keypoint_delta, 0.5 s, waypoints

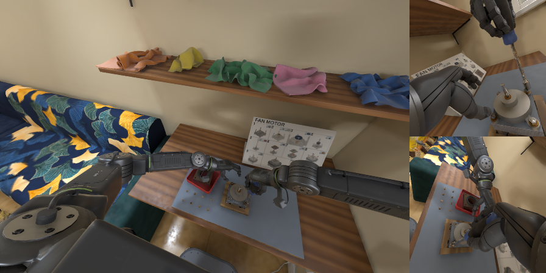R 182 507 220, 0 100 -10, -65 8 76, 21, tips 13 21 104, 21 53 106, 5 55 105, -9 36 47, -18 35 43. L 134 600 321, 48 85 -19, -86 43 -25, 49, tips 13 -8 104, 20 -70 106, 5 -70 105, -8 -34 55, -18 -33 50. Base. Camera 753, 0 71 70, 100 0 0

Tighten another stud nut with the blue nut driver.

R495497497514502548518498473t501509498i499495498m501495498r500500500l500500500 L500500500495502499503498501t500500500i500500500m500500500r500500500l500500500 B500500500
